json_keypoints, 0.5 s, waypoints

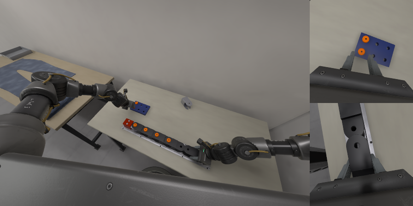R 305 -214 35, 14 42 -90, 95 -30 0, 52. L 600 259 71, 46 -9 -88, -19 -98 0, 39. Base. Camera 124 9 746, 61 7 -79, 12 -99 0
{"right": {"points": [288.5, -264.8, 142.9, 270.6, -203.0, 35.4, 339.0, -224.8, 35.5]}, "left": {"points": [544.2, 269.7, 177.2, 594.3, 230.6, 71.2, 605.3, 288.2, 71.4]}, "base": [0.0, 0.0, 0.000]}

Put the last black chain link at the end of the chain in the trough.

{"right": {"points": [292.8, -251.4, 141.8, 281.0, -191.5, 34.3, 337.1, -209.4, 34.4]}, "left": {"points": [544.5, 269.6, 177.2, 594.6, 230.5, 71.2, 605.6, 288.1, 71.4]}}
